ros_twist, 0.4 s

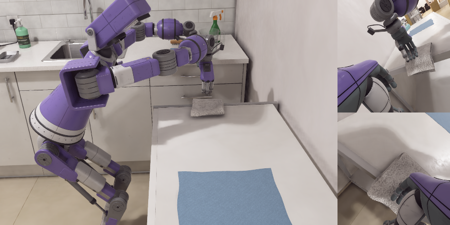R 571 152 72, -1 47 -88, 2 -88 -47, 45, tips 15 17 124, 21 77 126, 4 77 125, -12 77 121. L 560 361 113, 12 -23 -97, -46 85 -26, 45, tips 15 -17 125, 21 -77 126, 4 -77 125, -12 -77 121. Camera 376 -1399 712, 0 89 -45, 100 -2 -3

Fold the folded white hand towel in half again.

right_twist: {linear: {x: 0.000, y: -0.007, z: 0.024}, angular: {x: 0.00, y: 0.00, z: 0.00}}
right_gripper: {position: 0.044}
right_thumb: {thumb_x: 0.000, thumb_y: 0.000, thumb_z: 0.000}
right_index: {index_x: 0.000, index_y: 0.000, index_z: 0.000}
right_middle: {middle_x: 0.000, middle_y: 0.000, middle_z: 0.000}
right_ring: {ring_x: 0.000, ring_y: 0.000, ring_z: 0.000}
left_twist: {linear: {x: 0.000, y: 0.000, z: 0.000}, angular: {x: 0.00, y: 0.00, z: 0.00}}
left_gripper: {position: 0.046}
left_thumb: {thumb_x: 0.000, thumb_y: 0.000, thumb_z: 0.000}
left_index: {index_x: 0.000, index_y: 0.000, index_z: 0.000}
left_middle: {middle_x: 0.000, middle_y: 0.000, middle_z: 0.000}
left_ring: {ring_x: 0.000, ring_y: 0.000, ring_z: 0.000}
